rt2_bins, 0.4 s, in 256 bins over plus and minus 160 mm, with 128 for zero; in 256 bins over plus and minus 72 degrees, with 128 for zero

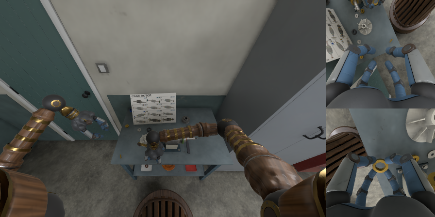R 427 60 46, 0 0 -100, 50 -87 0, 41, tips 0 -31 177, 30 0 177, -1 30 177, -31 -1 178. L 493 397 284, 0 -42 -91, -96 -27 12, 47, tips 0 34 178, 33 0 179, 0 -33 179, -33 0 179. Base. Head 0 46. Camera 116 3 895, 69 0 -72, 0 -100 0

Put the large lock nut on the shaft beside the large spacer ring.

0 128 128 130 128 128 128 221 128 128 128 129 127 129 129 129 129 128 128 128 128 128 128 128 128 128 193 128 128 128 128 128 128 128 128 128 128 128 128 128 128 128 128 128
